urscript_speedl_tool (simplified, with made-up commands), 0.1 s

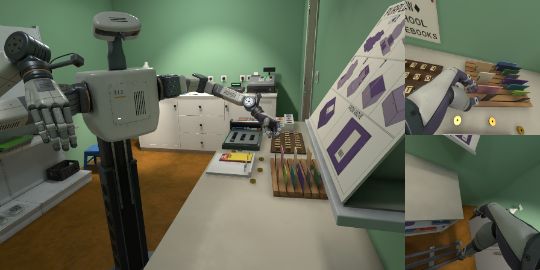R -330 176 596, 0 100 0, 64 0 -77, 96, tips 15 -12 123, 21 106 124, 4 106 125, -13 107 122, -28 104 102. L 328 414 1276, -9 66 -74, -98 -18 -4, 13, tips 15 -33 125, 24 -61 125, 6 -61 125, -10 -40 66, -21 -39 60. Base. Camera 559, -1 29 96, 100 5 0

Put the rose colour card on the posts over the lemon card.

right: speedl(in_tool([0.000, 0.000, 0.000, 0.00, 0.00, 0.00]), a=5)
right: rq_move(0)
right: set_thumb([0.000, 0.000, 0.000])
right: set_index([0.000, 0.000, 0.000])
right: set_middle([0.000, 0.000, 0.000])
right: set_ring([0.000, 0.000, 0.000])
right: set_little([0.000, 0.000, 0.000])
left: speedl(in_tool([0.005, -0.122, 0.112, 0.16, -0.36, 0.94]), a=5)
left: rq_move(220)
left: set_thumb([0.000, 0.000, 0.000])
left: set_index([0.000, 0.000, 0.000])
left: set_middle([0.000, 0.000, 0.000])
left: set_ring([0.000, 0.000, 0.000])
left: set_little([0.000, 0.000, 0.000])
set_base([0.000, 0.000, 0.00])
